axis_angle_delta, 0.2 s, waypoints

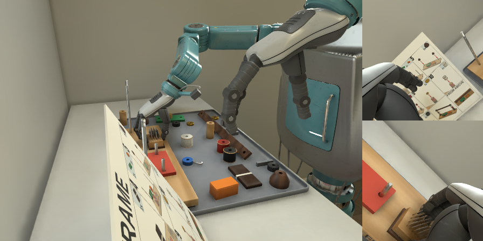R 592 -106 50, 0 -1 -100, 100 0 0, 35, tips 15 21 124, 21 71 125, 4 71 126. L 502 306 257, 0 0 -100, -100 0 0, 96, tips 15 12 123, 21 -106 124, 4 -106 125. Base. Camera 709 596 384, -26 -89 -37, -96 28 -1

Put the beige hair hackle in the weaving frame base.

right position: 0.0 -0.2 0.0; rotation: 0.98 0.20 0.09 0.9; gripper: 2.1; thumb: 0.1 1.4 -0.3; index: 0.0 -0.9 -0.2; middle: 0.0 -0.5 -0.1
left position: 0.0 0.0 0.0
base: 0.0 0.0 0.0
